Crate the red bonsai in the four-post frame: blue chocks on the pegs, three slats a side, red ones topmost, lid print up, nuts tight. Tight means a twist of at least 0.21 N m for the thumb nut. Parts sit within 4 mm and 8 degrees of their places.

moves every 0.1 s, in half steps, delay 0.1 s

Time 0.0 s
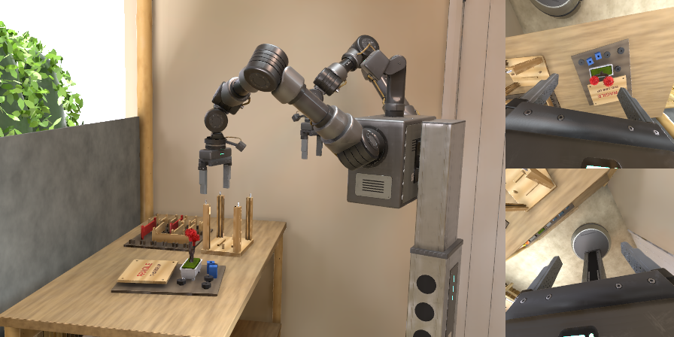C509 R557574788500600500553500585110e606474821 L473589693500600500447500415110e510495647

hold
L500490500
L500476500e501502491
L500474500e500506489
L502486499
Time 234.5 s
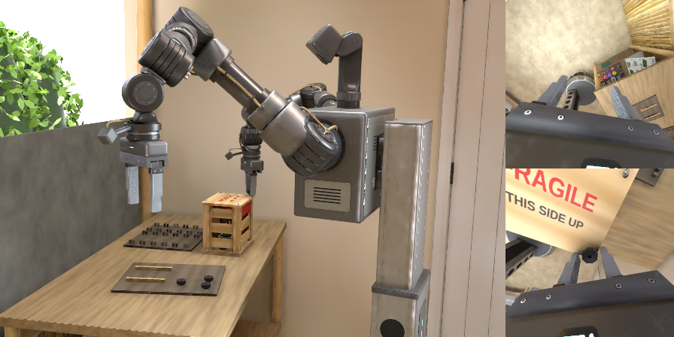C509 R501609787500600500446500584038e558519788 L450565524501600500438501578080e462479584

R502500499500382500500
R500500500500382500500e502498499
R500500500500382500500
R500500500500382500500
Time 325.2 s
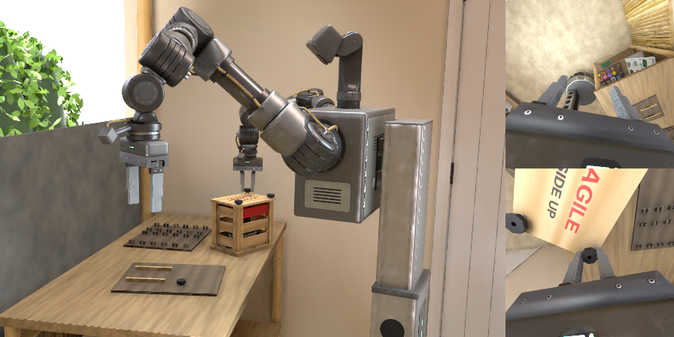C509 R497610798500600500401500517026e555524788 L450565524501600500438501578080e462479584

R499500498500616500500e497498499
R500500500500616500500
R500500500500616500500e500500500
R500500500500618500500e497498499
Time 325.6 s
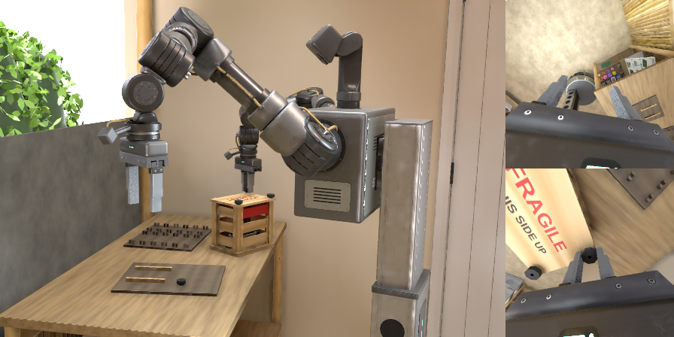C509 R497610798500600500444500583026e555523788 L450565524501600500438501578080e463479584

R500500500500616500500
R500500500500616500500e500500500
R500500500500616500500e502496499
R498498501500618500500
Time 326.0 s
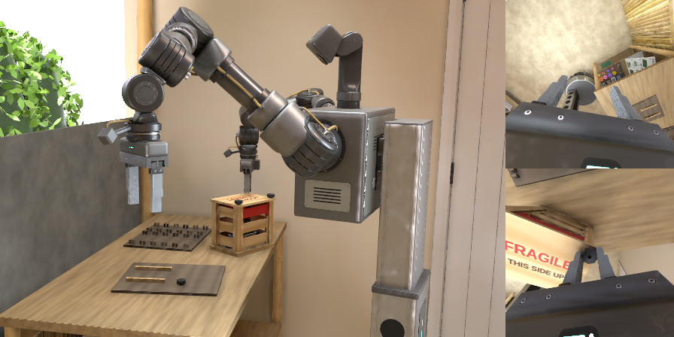C509 R497610797500600500532500595026e555523788 L450565524501600500438501578080e463479584

R498498501500602500512
R498498501500526500500
R500498500500442500500e501488497
R502498499500392500500
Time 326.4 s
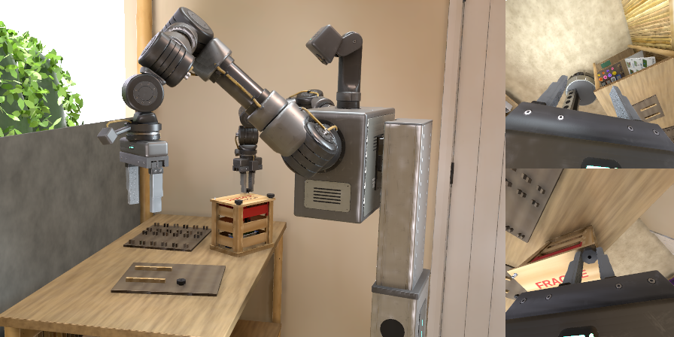C509 R497610798500600500568500573034e555524788 L450565524501600500438501578080e463479584

R502500499500382500500
R500500500500380500500e498480494
R500502500500380500500
R500500500500380500500
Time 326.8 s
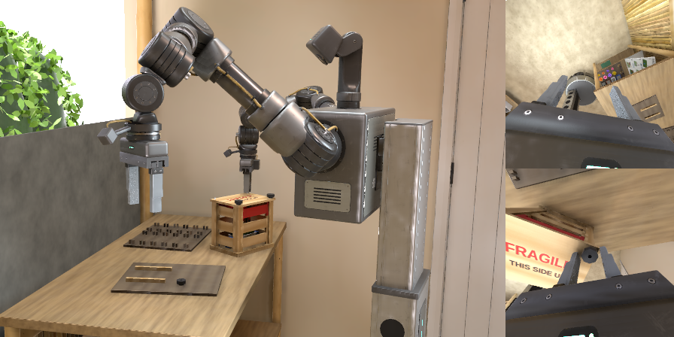C509 R497610797500600500504500600038e555522787 L450565524501600500438500578080e463479584

R502500499500382500500
R500498500500382500500e499494498
R502500499500382500500
R500500500500382500500e500500500
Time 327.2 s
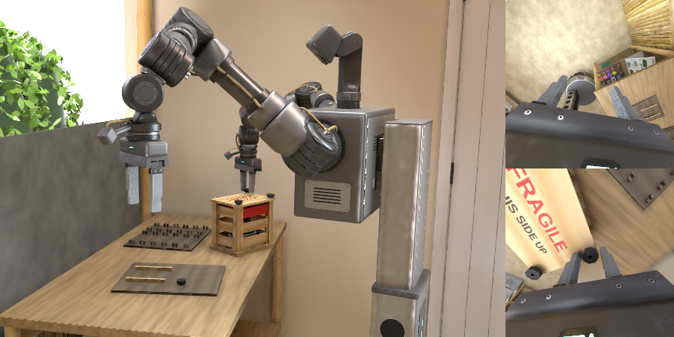C509 R497609797500600500422500562038e554519786 L450565524501600500438500578080e463479584

R500500500500380500500
R500500500500380500500e501506502
R500500500500380500500
R501500502500384500500e503504501
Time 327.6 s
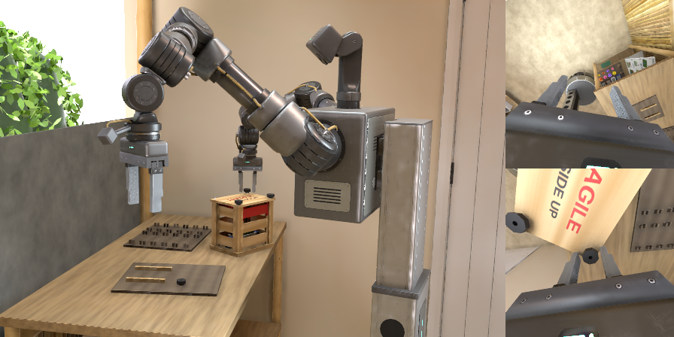C509 R497610797500600500400500494038e554519786 L450565524501600500438501578080e463479584

R500498500500382500500
R500500500500382500500e503500501
R500500500501380502500
R500500500500382500500e505504502
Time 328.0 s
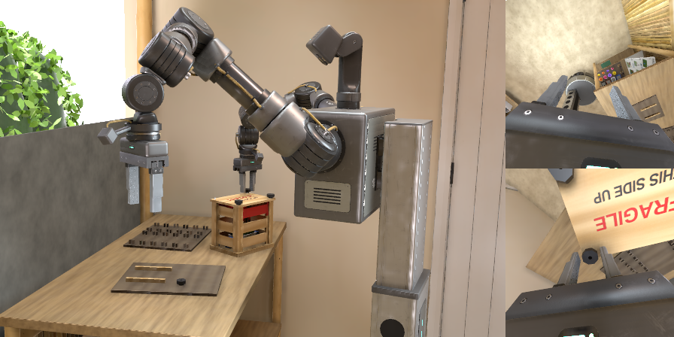C509 R497609797500600500445500416038e554519786 L450565524501600500438501578080e462479584

R500500500500382500500
R500500500500382500500e500500500
R500498500500382500500e503502501
R502500499500382500500
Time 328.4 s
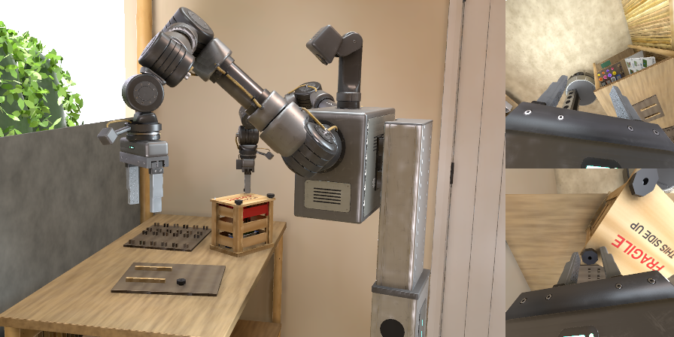C509 R497609797500600500525500403038e554519786 L450565524501600500438501578080e463479584

R500500500500398500462e501506502
R500498500500472500500
R500500500500558500500
R500500500500608500500
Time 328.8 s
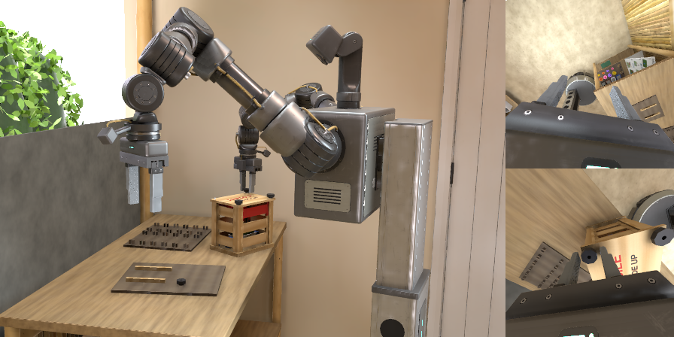C509 R497609798500600500563500422026e554521787 L450565524501600500438500578080e463479584

R500500500500620500500
R500500500500618500500
R500500500500610500500e503502501
R500500500500574500500
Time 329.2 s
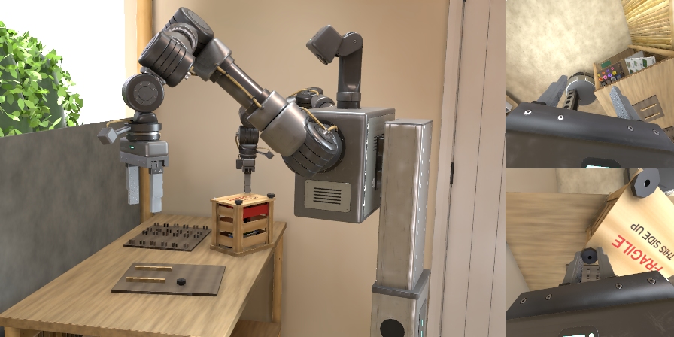C509 R497609797500600500486500401026e555524788 L450565524501600500438501578080e463479584

R500500500500530500500
R500500500500506500500
hold
hold
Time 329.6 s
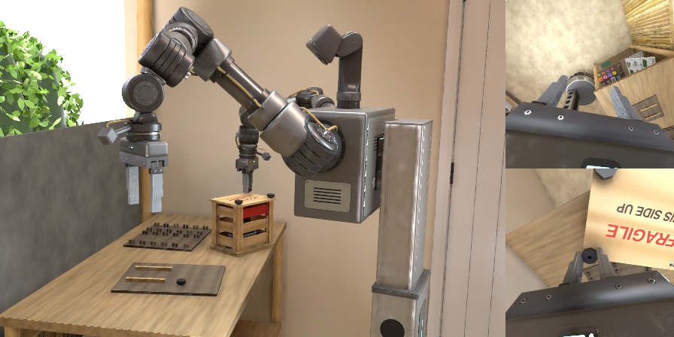C509 R497609797500600500464500407026e555523788 L450565524501600500438500578080e463479584

R500500500500544500500
R500500500500590500500e497498499
R500500500500614500500
R500500500500616500500e500500500
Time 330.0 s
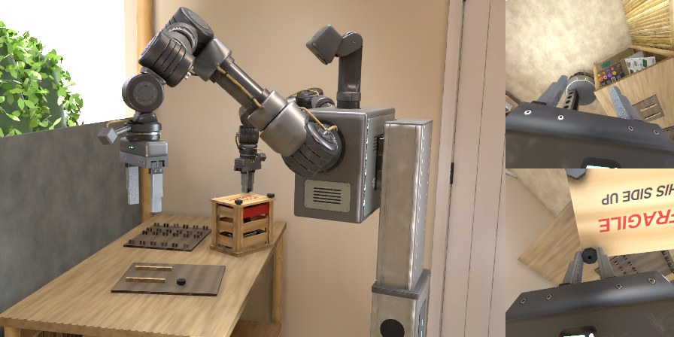C509 R497609797500600500425500434026e555524788 L450565524501600500438500578080e463479584

R500500500500618500500e499494498
R500500500500616500500
R500500500500618500500e498504501
R500500500500618500500e500500500
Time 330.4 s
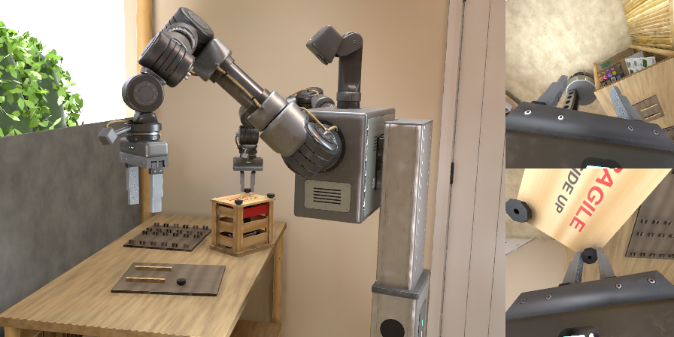C509 R497610797500600500401500511026e555524788 L450565524501600500438501578080e463479584

R500500500500616500500
R500500500500616500500e499496498
R500500500500616500500
R502500499500616500500e500500500
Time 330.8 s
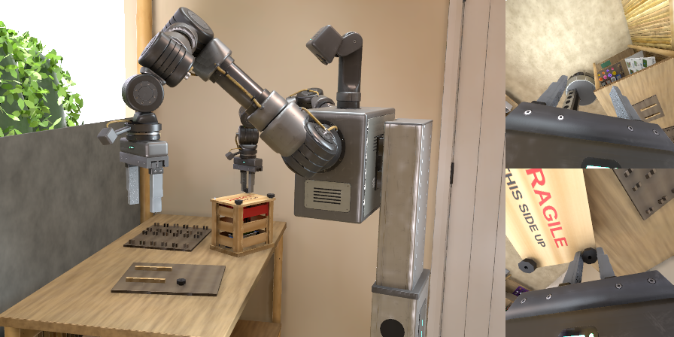C509 R497610797500600500439500579026e555524788 L450565524501600500438501578080e463480584

R502500499500618500500e500498500
R502500499500616500500
R502500499500618500500e497496499
R502500499500616500500
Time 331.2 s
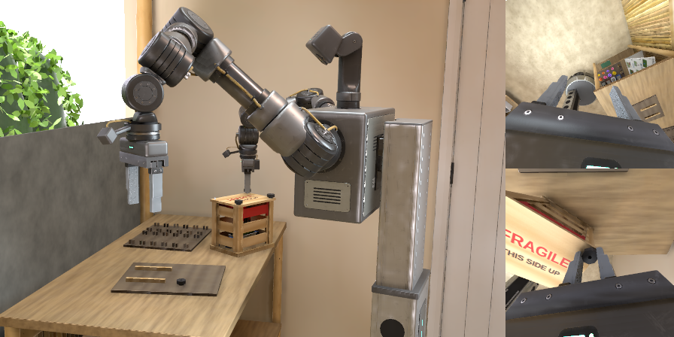C509 R497610798500600500516500599026e555524788 L450565524501600500438501578080e463479584

R502500499500616500500
R500500500500600500512e503504501
R500500500500526500500
R500500500500442500500
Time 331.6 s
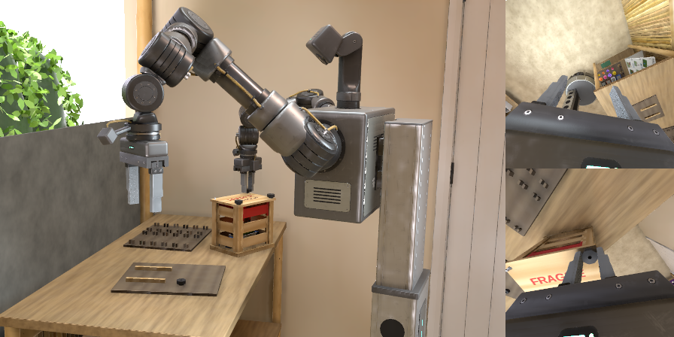C509 R497610798500600500568500573038e555524788 L450565524501600500438501578080e463480584

R499498498500394500500e496484495
R500498500500382500500
R500500500500380500500e495478493
R500500500500380500500
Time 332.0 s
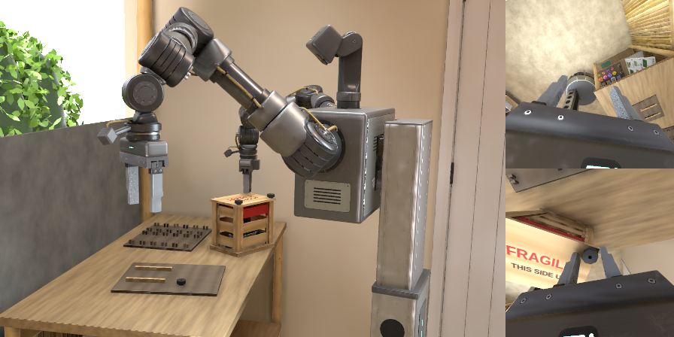C509 R497610798500600500497500600038e554521787 L450565524501600500438501578080e463479584

R500500500500380500500e497492497
R500498500500382500500
R502500499500382500500e500500500
R500500500500382500500
